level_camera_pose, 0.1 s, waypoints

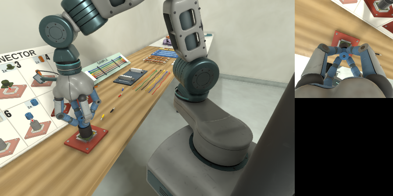R -205 316 400, 0 100 0, 74 0 67, 27, tips 0 -22 157, 23 0 157, 0 24 157, -23 0 157. Base. Camera 405, 1 51 86, 100 -1 0
R449579350500600500574500567027t500500500i500500500m500500500r500500500 B500500500

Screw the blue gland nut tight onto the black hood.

R450572350500600500574500567049t500482500i517500500m500517500r482500500
